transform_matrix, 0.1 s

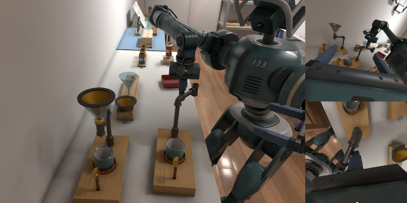R 338 -78 229, 0 0 -100, 86 -50 0, 0. L 331 283 344, 40 -92 -7, -92 -40 6, 110. Base. Camera 796 559 669, -39 -75 -53, -90 44 3
right matrix: 0.504 0.864 -0.002 0.338 0.864 -0.504 -0.003 -0.078 -0.004 -0.001 -1.000 0.229; gripper: 0.000
left matrix: 0.079 -0.915 0.395 0.331 -0.041 -0.399 -0.916 0.283 0.996 0.056 -0.069 0.344; gripper: 0.110
base: 0.000 0.000 0.000

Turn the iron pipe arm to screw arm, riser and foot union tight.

right matrix: 0.470 0.883 -0.003 0.327 0.883 -0.470 -0.005 -0.028 -0.006 0.000 -1.000 0.228
left matrix: 0.079 -0.915 0.396 0.331 -0.041 -0.400 -0.916 0.283 0.996 0.056 -0.069 0.344
